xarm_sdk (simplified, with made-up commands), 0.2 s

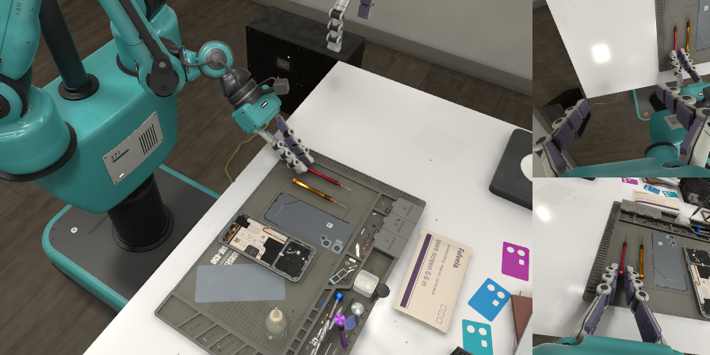R 498 95 23, 76 0 -65, 0 -100 0, 13. L 482 289 201, 0 0 -100, 0 -100 0, 116. Camera 761 -432 704, -34 52 -78, 84 54 -1
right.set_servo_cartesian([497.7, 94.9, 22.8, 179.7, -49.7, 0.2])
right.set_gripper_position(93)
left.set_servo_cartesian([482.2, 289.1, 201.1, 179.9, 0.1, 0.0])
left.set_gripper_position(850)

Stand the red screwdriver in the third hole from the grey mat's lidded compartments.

right.set_servo_cartesian([497.7, 95.1, 37.3, 179.9, -49.7, 0.1])
right.set_gripper_position(0)
left.set_servo_cartesian([482.1, 289.1, 201.2, 179.9, 0.1, 0.0])
